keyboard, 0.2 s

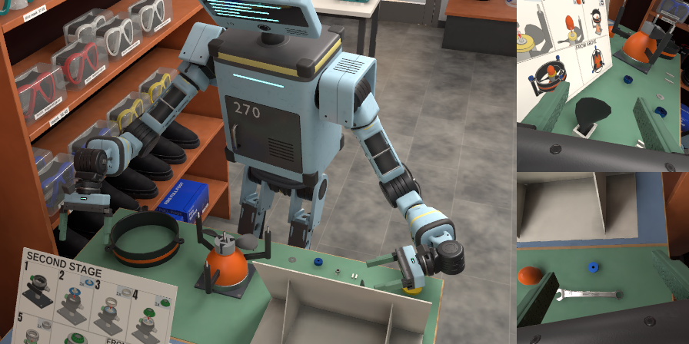R -480 1065 1278, -8 81 -58, -99 0 14, 110. L 304 1157 1223, -97 23 -7, -10 -10 99, 76. Base. Camera 1259, 0 56 83, 100 1 0

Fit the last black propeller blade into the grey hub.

L> d6 f7 s2 i1
